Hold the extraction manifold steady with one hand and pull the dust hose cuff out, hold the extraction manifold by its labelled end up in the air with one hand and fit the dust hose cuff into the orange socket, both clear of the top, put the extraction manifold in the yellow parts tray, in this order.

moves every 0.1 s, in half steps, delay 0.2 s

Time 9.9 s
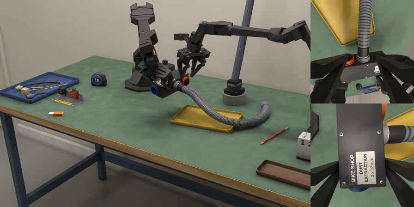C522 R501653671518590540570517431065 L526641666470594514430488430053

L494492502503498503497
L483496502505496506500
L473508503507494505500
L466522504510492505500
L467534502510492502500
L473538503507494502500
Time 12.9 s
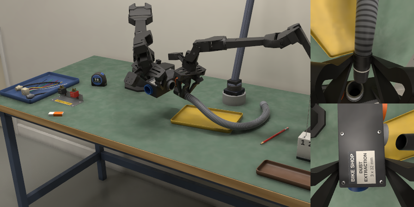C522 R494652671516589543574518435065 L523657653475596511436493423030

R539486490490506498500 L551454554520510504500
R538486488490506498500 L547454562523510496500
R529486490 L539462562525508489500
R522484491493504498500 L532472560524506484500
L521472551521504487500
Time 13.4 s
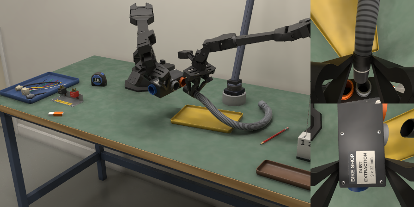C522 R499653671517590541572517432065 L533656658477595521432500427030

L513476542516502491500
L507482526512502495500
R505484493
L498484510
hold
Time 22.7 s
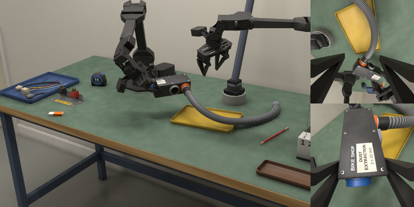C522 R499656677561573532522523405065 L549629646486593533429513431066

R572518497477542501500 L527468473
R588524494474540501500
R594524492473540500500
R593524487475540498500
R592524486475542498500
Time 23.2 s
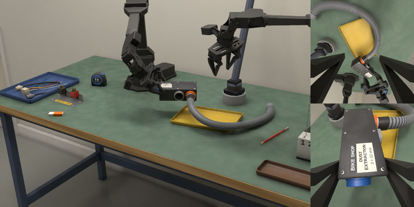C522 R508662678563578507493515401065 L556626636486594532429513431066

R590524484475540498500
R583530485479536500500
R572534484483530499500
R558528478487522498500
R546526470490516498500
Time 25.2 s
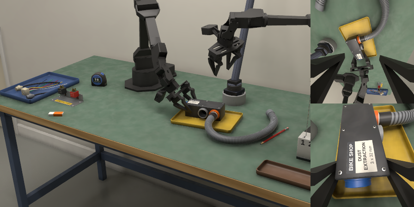C522 R535680674559577475462499408066 L556626636487594532429514431066

hold
R498492491497498500500
R495494491497494503500
R495482491496494501500
R498466489494496500500
R499452487493500498500
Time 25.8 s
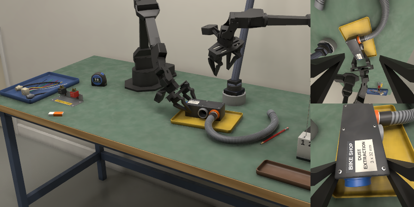C522 R534680674559577476463500407066 L556626636487594532429514431066

R501438486
R501430486
R499426487
R495418491
R486406494492500499500
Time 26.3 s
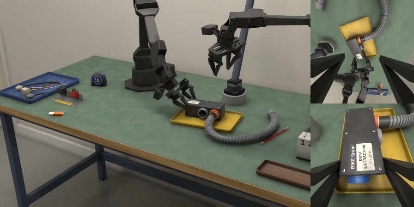C522 R534677674559578477464500407066 L556626636487594532429514431066

R476394497493502501500
R469386501
R469396501
R475414498
R485438498
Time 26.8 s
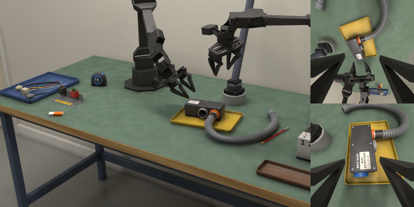C522 R531665675558578477463500407066 L556626636487594532429514431066

R493456495
hold
hold
hold
hold
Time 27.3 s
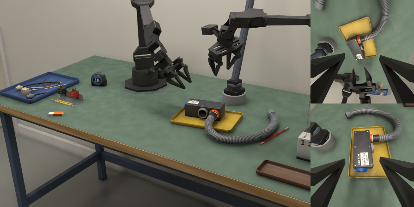C522 R527655676558578477464500407066 L556626636487594532429514431066

hold
hold
hold
hold
hold
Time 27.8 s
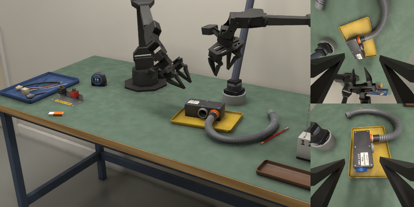C522 R527655676558578477464500407066 L556626636487594532429514431066

hold
hold
hold
hold
hold
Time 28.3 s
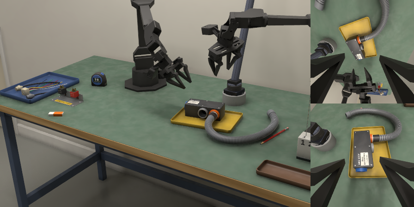C522 R527655676558578477464499407066 L556626636487594532429514431066

done
